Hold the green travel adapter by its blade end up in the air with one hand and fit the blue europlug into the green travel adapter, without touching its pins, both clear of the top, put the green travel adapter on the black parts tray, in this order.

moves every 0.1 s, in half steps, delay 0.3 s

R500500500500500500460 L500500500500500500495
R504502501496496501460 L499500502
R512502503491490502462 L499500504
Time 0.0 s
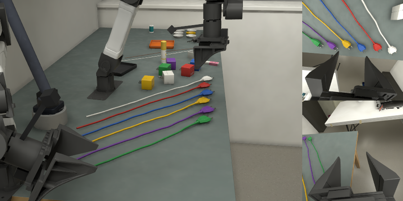C523 R474597402586550511512500401075 L537599550500600500525500597075

R526506505481478503500 L495500509499500496500
R539510508468466504500 L492502514498500493500
R552512514459456506500 L490504522498502491500
R562514517453450504500 L488506530496502491500
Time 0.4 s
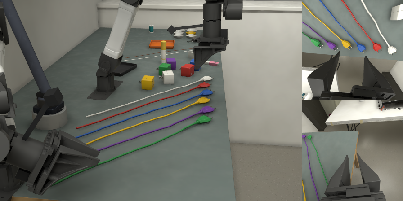C523 R475598403585551513517496401026 L537599550500600500525500597070

R567514520451446504500 L484508535495502488500
R570516525452446502500 L481508539495502486500
R572516532452446500500 L478506544496502484500
R574516534453446498500 L477506546494502482500
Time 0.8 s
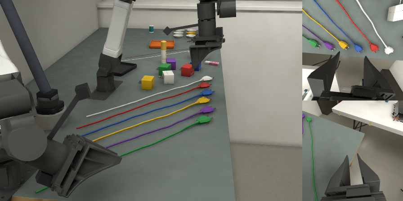C523 R485600405578558522544473414026 L535600555506600498525501597070

R574514540453446496500 L477506546494502482500
R578514548452446493500 L477508548494502484500
R580514557453446491500 L475508547496502484500
R582514563455446490500 L476508545496504484500
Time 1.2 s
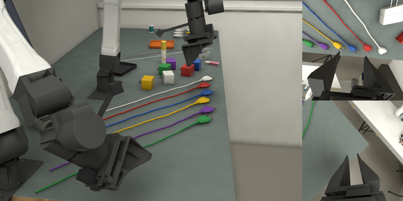C523 R498603411569566529569451447026 L531602563516598495526501596070

R582514572456444488500 L476508545494504482500
R579512575456444488500 L477508546494504482500
R573512582456444486500 L477508546494502484500
R569512589459444485500 L477508546494502484500
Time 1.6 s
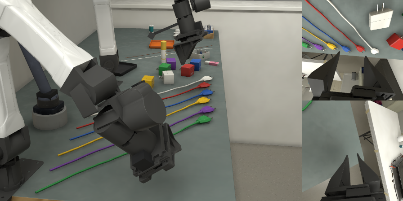C523 R514605422562571532577437490026 L527603572527596492528501596070

R561514597461448483500 L477508546494502484500
R555514604463450484500 L477508546494504484500
R550514608465452484500 L478508544494504484500
R547512610467452483500 L477508546494502482500
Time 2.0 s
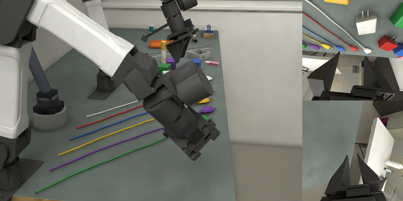C523 R528607437558575533566433536026 L523605581537592488529501596070

R542512613467452483500 L477508546496502482500
R538512612468454481500 L477508548496502482500
R527512615468454481500 L477508548494504484500
R516512618470456482500 L477508548494504484500
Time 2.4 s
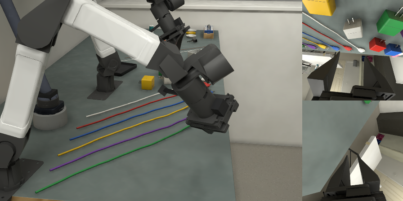C523 R537609458556576534542439567026 L518606589547587484530501595070

R505510619472458480500 L477508546494504484500
R500508618474460481500 L478510544494502484500
R496508617476460481500 L478510542494502484500
R495508619476460481500 L478508537496502484500
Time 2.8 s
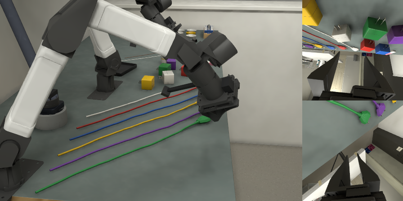C523 R543611479555576535512451586026 L514608598556581481531501595070

R489510619477460479500 L479506534495502486500
R482512621477462479500 L481506532495502488500
R474514619477462479500 L483506531495502488500
R467512615478464480500 L485504527497502489500
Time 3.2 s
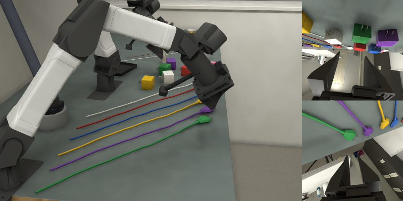C523 R542612502555574538483466592026 L511609606564574478532500595070

R462510612480464480500 L487504524498502491500
R459512607482468481500 L489504520498502493500
R461510593484472481500 L491504518498502493500
R465508576487476486500 L492502514497502495500
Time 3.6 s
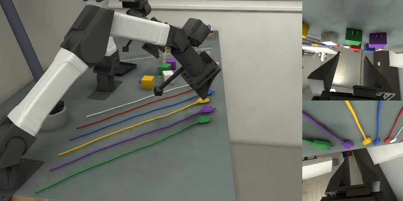C523 R537614524556572541458483589026 L508610612569568476533500594070

R475504555490482489500 L495502511
R484504535493488494500 L497500505
R490502520495494497500 L497500503501500498500
hold
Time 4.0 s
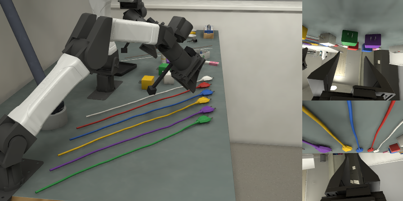C523 R531615541556570544441496581026 L506611615571565474534500594070

R499502504 L499500502
hold
hold
hold
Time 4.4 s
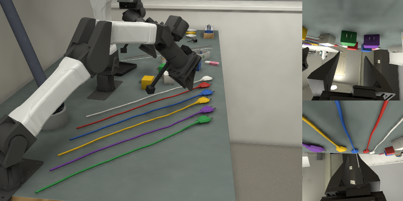C523 R529616545556570545438499579026 L506611616572565474534500594070

R501512502501498498500
R504524507
R505534512499498498500
R507536512501500496500
R508538510
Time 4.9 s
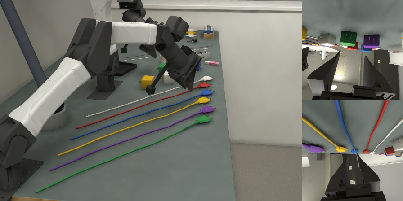C523 R529616545556569545438499578026 L506611616572565474534500594070

R509534506
R507524504
R503516503
hold
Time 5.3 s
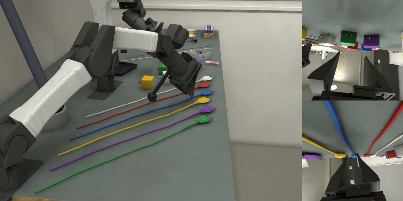C523 R530623547557568546438500578026 L506611616572565474534500594070

hold
R502506501498498499474
hold
hold
hold
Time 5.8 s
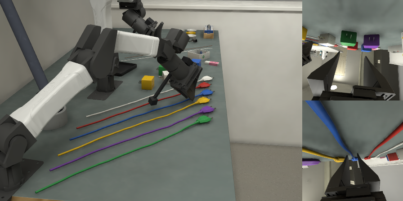C523 R531625547557568546438500578026 L506611616572565474534500594070

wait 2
R497506497
R491506494
R481506485
R468506473
